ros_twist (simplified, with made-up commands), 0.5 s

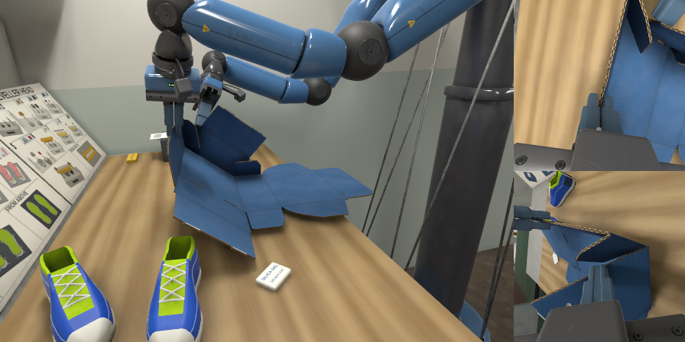R 641 -97 165, 31 72 -62, 32 -69 -65, 0. L 705 32 188, 10 -35 -93, -99 2 -11, 6. Base. Camera 698 667 322, -23 -91 -35, -96 26 -3

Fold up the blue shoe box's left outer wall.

right_twist: {linear: {x: 0.004, y: -0.127, z: 0.012}, angular: {x: 0.00, y: 0.01, z: -0.01}}
right_gripper: {position: 0.040}
left_twist: {linear: {x: 0.000, y: 0.000, z: 0.000}, angular: {x: 0.00, y: 0.00, z: 0.00}}
left_gripper: {position: 0.000}
cmd_vel: {linear: {x: 0.000, y: 0.000}, angular: {z: 0.000}}
